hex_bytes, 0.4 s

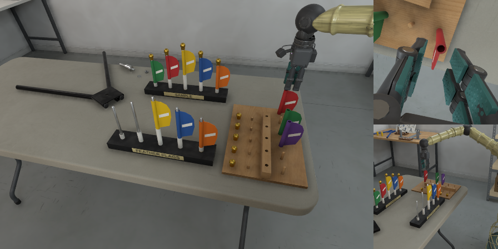R 378 484 763, 0 100 -1, 25 0 97, 34. Camera 1394, -3 66 75, 100 5 0

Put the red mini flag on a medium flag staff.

7C683489D800800800B2D
